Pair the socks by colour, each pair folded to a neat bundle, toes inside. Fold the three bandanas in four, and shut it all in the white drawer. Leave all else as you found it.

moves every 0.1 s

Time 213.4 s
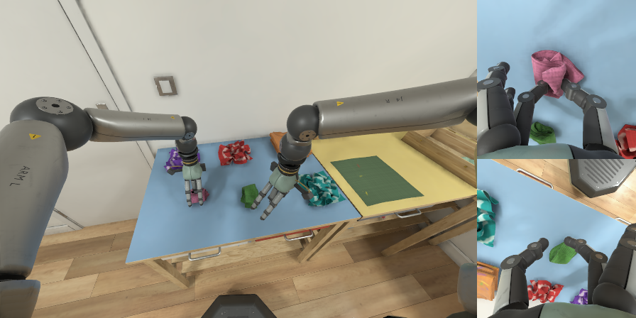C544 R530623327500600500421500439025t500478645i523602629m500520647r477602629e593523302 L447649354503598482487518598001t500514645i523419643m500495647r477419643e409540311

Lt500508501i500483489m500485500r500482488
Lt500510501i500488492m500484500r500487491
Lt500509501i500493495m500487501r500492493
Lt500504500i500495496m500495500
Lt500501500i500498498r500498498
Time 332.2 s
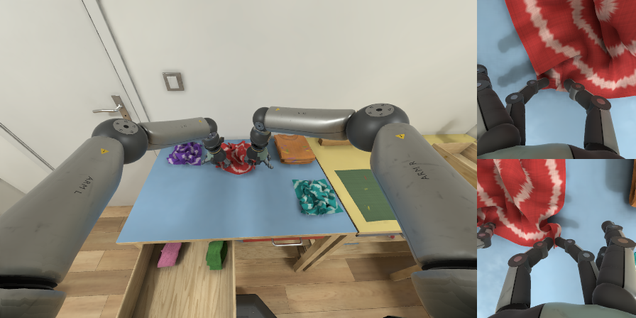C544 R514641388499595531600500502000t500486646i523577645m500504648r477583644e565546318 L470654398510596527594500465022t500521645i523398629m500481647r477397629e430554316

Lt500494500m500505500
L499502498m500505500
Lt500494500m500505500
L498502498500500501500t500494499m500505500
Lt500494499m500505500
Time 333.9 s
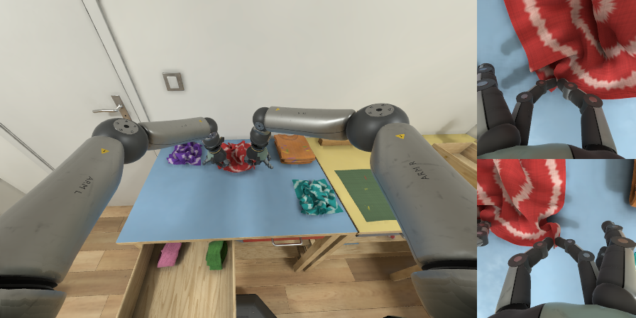C544 R514641388499595531600500502000t500486646i523577645m500504648r477583644e565546318 L470654398510596527594500465000t500510645i523405636m500494647r477405635e430554316

Li500507505r500507504
Lr500507504
Li500505503r500507504
Li500503502r500507504
Lr500507504
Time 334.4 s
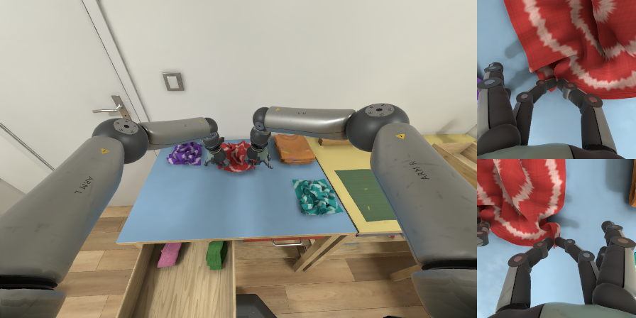C544 R514641388499595531600500502000t500486646i523577645m500504648r477583644e565546318 L470654398510596527594500465000t500509645i523413641m500494647r477416642e430554316

L499503498i500502501r500507503
Li500501500
L499502498
Li500502501
Li500504502
hold
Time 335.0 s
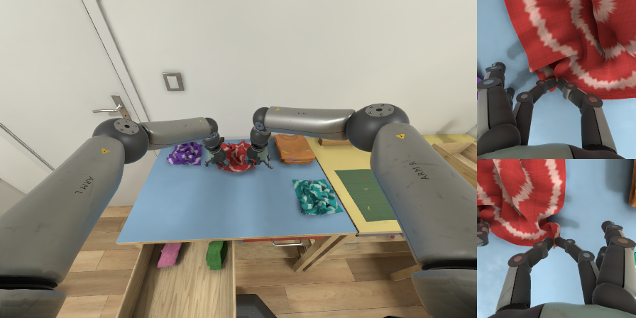C544 R514641388499595531600500502000t500486646i523577645m500504648r477583644e565546318 L470654398510596527594500465000t500509645i523417643m500494647r477420644e430554316

Li500503501
Li500503501
Li500503501
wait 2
L499497498
L499495498
R500499499 L500491498
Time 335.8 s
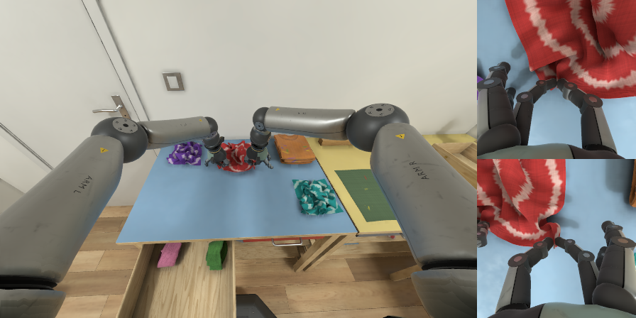C544 R514641388499595531600500502000t500486646i523577645m500504648r477583644e565546318 L469653398510596527594500465000t500509645i523422645m500494647r477422644e430553316

L500486498500500499500t500473484i500502501m500538473r500502501
L500483498500498499500t500478488m500534479
L502483497500497499500t500485492i500503501m500526485r500502501
L499484496500495500500t500485493i500501501m500525486
L500485494500495500500t500486494m500524487r500500501
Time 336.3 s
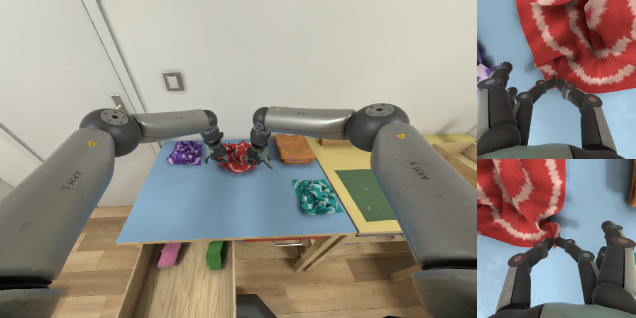C544 R514641388499595531600500502000t500486646i523577645m500504648r477583644e565546318 L470645397509596528595500470000t500508644i523424646m500493647r477424646e428547316

L500488493500496499500t500486493i500499500r500499500
L500491495500497499500i500499499
L499495497500498500500
L500498498
hold
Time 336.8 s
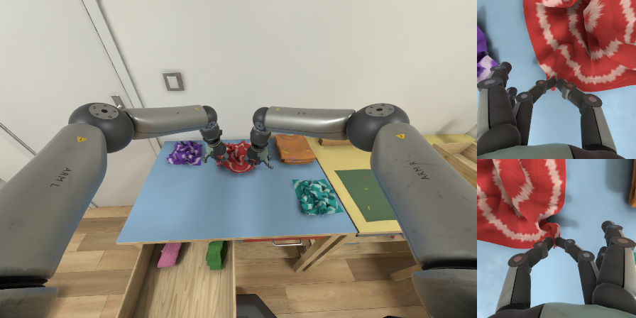C544 R514641388499595531600500502000t500486646i523577645m500504648r477583644e565546318 L470642395508596528597500474000t500508645i523423645m500493647r477423646e426545315

hold
hold
R500492495500502500500 L499492496
R501485491500504500500 L498485492500499500500
R501476486499506500500 L497476488
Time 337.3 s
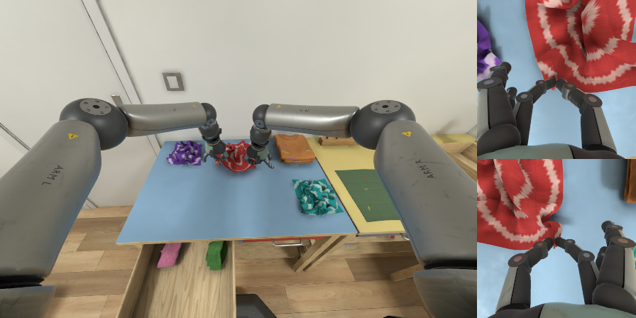C544 R514637385501595531600500498000t500486646i523577645m500504648r477583644e566544317 L469638393508596528597500475000t500508645i523423645m500493647r477423646e424542314

R501471481499508500500 L497471486499499500500
R501469480499509500500t500519491m500472484 L497468485499498501500
R501470480498509500500 L497469485
R501471480498509500500t500522489m500468480r500506496e498476495 L497470485499499500500
R500472479498508500500t500525486m500465475e495469493 L496472484499499500500
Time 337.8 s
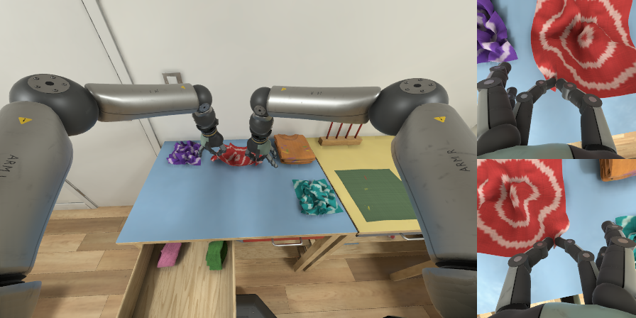C544 R515621375505596528598500482000t500486646i523577645m500504648r477583643e569534315 L468621386507596527597500478000t500508645i523423645m500493647r477423646e417531311

R499472478498507499500t500528484m500461471e495468491 L496472483499500501500
R499473477499505500500t500527485m500462472r500505497e496467489 L495472483499502501500
R499473477499504500500t500522489i500498501m500469480r500503498e496466487 L496473483498503500500
R498472477498504500500t500519491m500473484e496471487 L496473483498504500500
R496473476498504500500t500518492i500499500m500475486r500502499e494472487 L495472483498504501500
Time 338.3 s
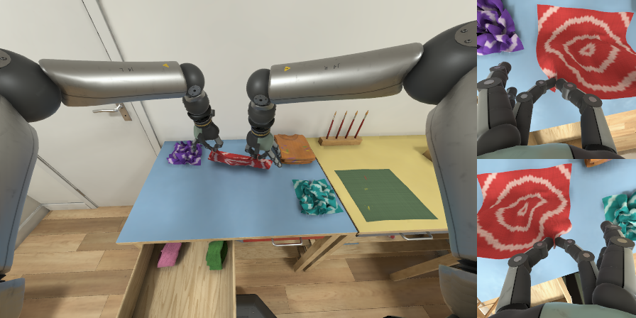C544 R514606363507596525596500473000t500487646i523576646m500504648r477584643e568515308 L466606377507597525596500473000t500508645i523423645m500493647r477423646e411522306

R494474476498504500500i500501500m500475485e495476487 L495473482498504501500
R493473476498504500500r500504497e495478487 L496473482499504501500
R493474475498504501500i500501499e494477485 L495475482499504501500
R493475475499504501500e495478486 L495475481498504500500
R493477474499504500500t500519491m500472484e494480485 L494476480498503500500
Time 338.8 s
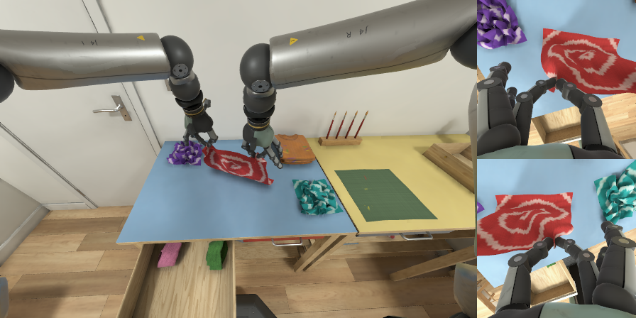C544 R510593350508597522594500465000t500487646i523576645m500504648r477584643e567502300 L463593367508597522594500466000t500508645i523423645m500493647r477423646e405513300

R492477474498504500500t500518492i500501500m500475485e492479483 L494477481498503501500e495482486
R491477473498504500500e494482485 L494478480498504501500e496480485
R492479473498503501500t500519491m500472484e497487489 L494479479499504501500e493485486
R492481472498503501500t500518492m500475485e496486486 L494480478499504500500e492488486
R492482472499504500500e494483482 L494482478498503500500e494484483
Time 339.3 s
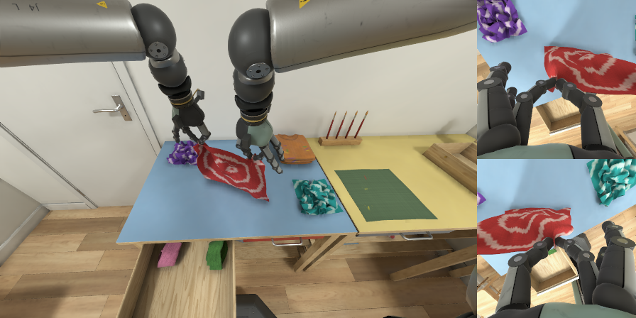C544 R505581335509598519591500459000t500487646i523578645m500504648r477583643e565491291 L459581356509598519591500459000t500508645i523423645m500493647r477423646e400504291

R491482471499503500500e494485485 L492482477498503501500e494484482
R490483470498503501500e497490489 L492483475499503501500e491488484
R490485470498503501500 L492484474499503501500
R490486470499503500500 L491485474498503501500e489492483
R489487470499503500500 L490486474498503501500e491488479
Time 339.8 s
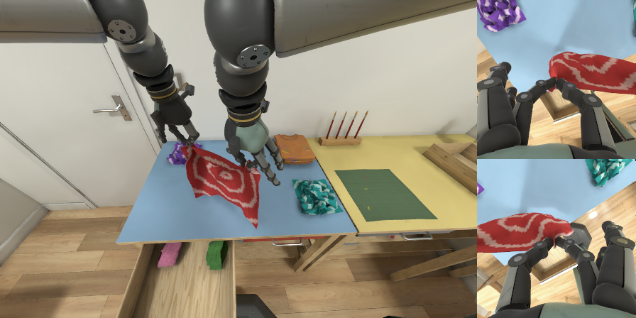C544 R499573319509598517589500454000t500487646i523578645m500504648r477583643e563485283 L455573343508598516589500454000t500508645i523423645m500493647r477423646e394497281

R491489475499502500500 L493490478e494489482
R495492482499502501500 L495493484499502500500
R498496491 L498496492
hold
hold
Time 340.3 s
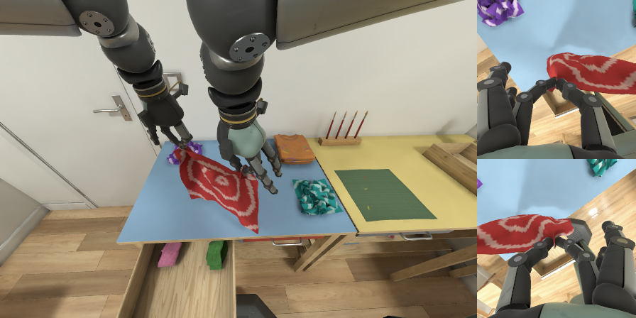C544 R497570314508598515588500452000t500487646i523578645m500504648r477583643e562483281 L453570338509599515588499452000t500508645i523423645m500493647r477423646e391495275

hold
hold
hold
hold
hold
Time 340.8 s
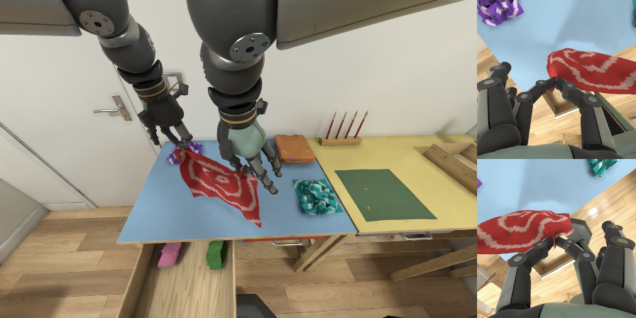C544 R497570313508598515588500452000t500487646i523578645m500504648r477583643e562483282 L453570338509599515588499452000t500508645i523423645m500493647r477423646e392495275

hold
hold
R501500498
L502499499
hold
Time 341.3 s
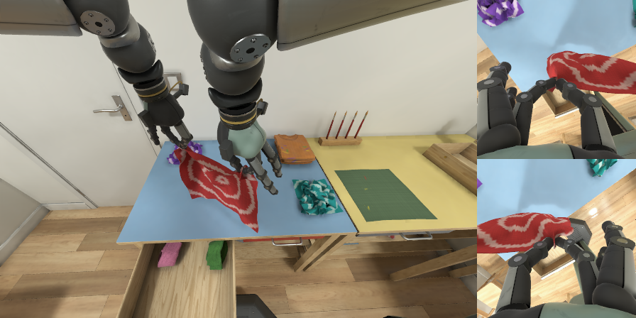C544 R497570313508598515588500452000t500487646i523578645m500504648r477583643e562483282 L453570338509599515588499452000t500508645i523423645m500493647r477423646e392495275

hold
hold
hold
hold
hold
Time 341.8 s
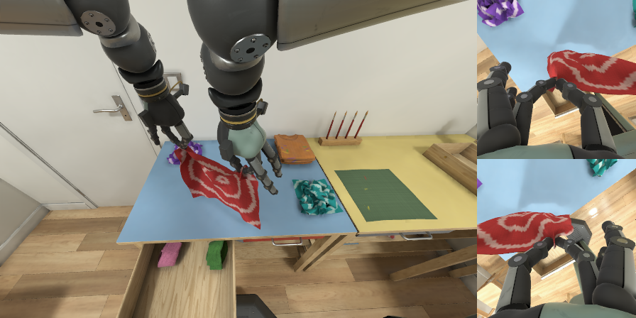C544 R497570313508598515588500452000t500487646i523578645m500504648r477583643e562483282 L453570338509599515588499452000t500508645i523423645m500493647r477423646e392495275

hold
hold
hold
hold
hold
